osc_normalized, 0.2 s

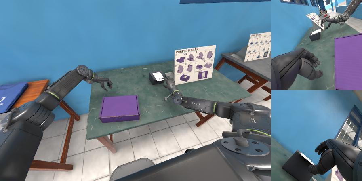R 595 -393 876, 86 -2 -51, 51 0 86, 44, tips 12 11 104, 18 67 105, 3 68 105, -10 69 102, -23 69 92. L 616 42 898, -23 -15 -96, -44 90 -3, 18, tips 12 -24 105, 18 -55 105, 3 -54 105, -11 -55 102, -23 -56 92. Base. Camera 130 -23 1373, 65 -18 -74, -27 -96 0

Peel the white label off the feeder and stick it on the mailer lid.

[0.120, -0.014, -0.049, -0.002, -0.012, -0.014, 0.32, 0.000, 0.049, 0.000, 0.000, -0.049, 0.000, 0.000, -0.049, 0.000, 0.000, -0.049, 0.000, 0.000, -0.046, 0.000, 0.000, 0.000, 0.000, 0.000, 0.000, 0.000, 0.55, 0.000, 0.000, 0.000, 0.000, 0.000, 0.000, 0.000, 0.000, 0.000, 0.000, 0.000, 0.000, 0.000, 0.000, 0.000, 0.000, 0.000, 0.000]
